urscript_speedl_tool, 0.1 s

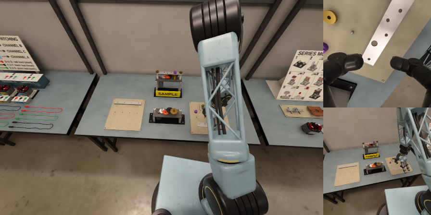R 337 848 477, 1 100 -2, 33 -3 -94, 41, tips 0 -34 158, 30 122 160, 0 31 160, -30 122 159. Base. Camera 1791, 0 82 57, 100 0 0

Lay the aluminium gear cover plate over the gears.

speedl(in_tool([0.090, 0.038, 0.051, 0.03, -0.04, 1.15]), a=5)
rq_move(186)
set_thumb([0.000, 0.000, 0.000])
set_index([0.000, 0.000, 0.000])
set_middle([0.000, 0.000, 0.000])
set_ring([0.000, 0.000, 0.000])
set_base([0.000, 0.000, 0.00])
